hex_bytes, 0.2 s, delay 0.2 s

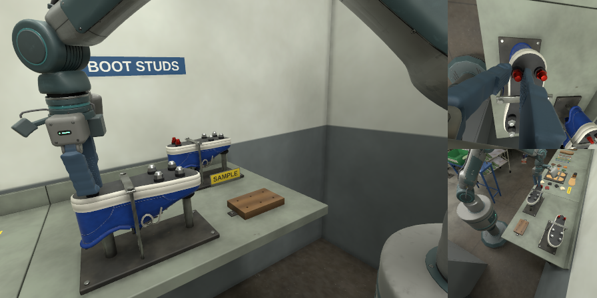R -274 162 423, -4 99 13, -29 -13 95, 20. Camera 353, -2 25 97, 100 7 0

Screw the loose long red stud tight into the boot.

81581B7C57FC83A656C61
